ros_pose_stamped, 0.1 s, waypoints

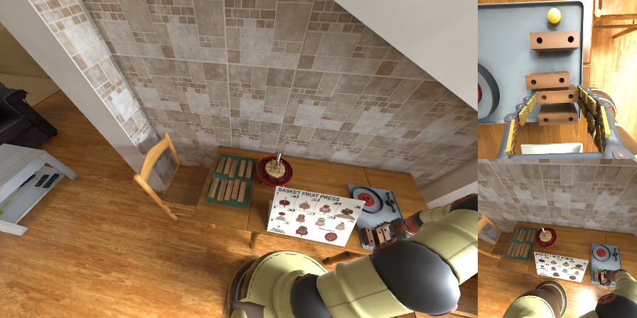R 330 -546 788, 0 1 -100, -100 10 0, 87. Base. Camera 50 190 1750, 61 6 -79, 9 -100 0
pose: {position: {x: 0.3302, y: -0.5456, z: 0.7881}, orientation: {x: -0.672, y: 0.741, z: 0.005, w: 0.003}}
gripper: {position: 0.0869}
base: {forward: 0.0000, left: 0.0000, turn_left: 0.000}

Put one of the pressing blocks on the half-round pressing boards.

pose: {position: {x: 0.3332, y: -0.5451, z: 0.8133}, orientation: {x: -0.667, y: 0.745, z: 0.004, w: 0.003}}
gripper: {position: 0.0773}
base: {forward: 0.0005, left: 0.0007, turn_left: 0.000}
